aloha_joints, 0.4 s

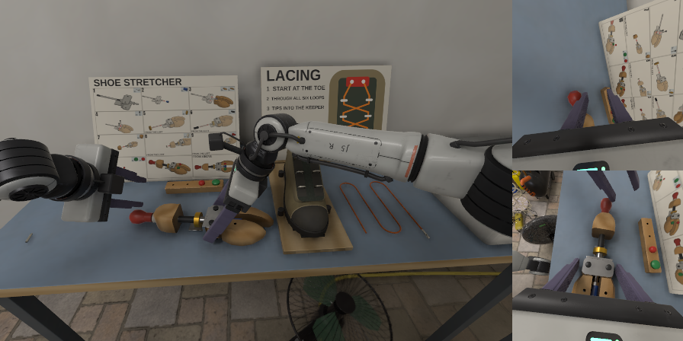R joints 92 7 -95 70 -71 60 -33, 513 128 29, -1 50 -87, 100 1 0, 88. L joints 78 73 -77 124 53 -67 -32, 542 314 76, 68 1 -73, 73 1 68, 45. Torso joints 242. Base. Head 4 36. Camera 158 7 427, 81 6 -58, 8 -100 0
[1.364, 1.266, -1.344, 2.159, 0.918, -1.175, -0.567, 0.35, 1.602, 0.118, -1.664, 1.216, -1.234, 1.043, -0.575, 0.69, 0.242, 0.000, 0.000, 0.000, 0.076, 0.620]

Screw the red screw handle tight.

[1.363, 1.264, -1.343, 2.160, 0.914, -1.182, -0.558, 0.04, 1.601, 0.117, -1.663, 1.213, -1.233, 1.044, -0.577, 0.33, 0.242, 0.000, 0.000, 0.000, 0.076, 0.620]
